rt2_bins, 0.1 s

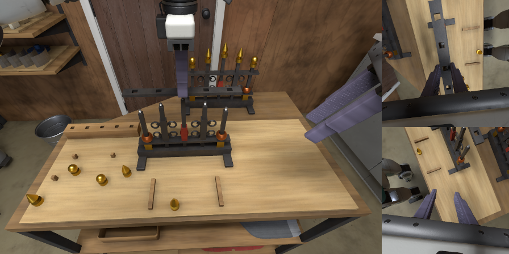R 374 -254 292, 17 29 -94, 86 -51 0, 47. L 528 -3 282, 0 1 -100, -100 1 0, 26. Base. Head -3 46. Camera 151 -4 531, 69 -4 -72, -5 -100 0

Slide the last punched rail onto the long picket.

0 128 128 128 128 128 128 161 128 128 126 128 128 128 255 128 128 128 128 128
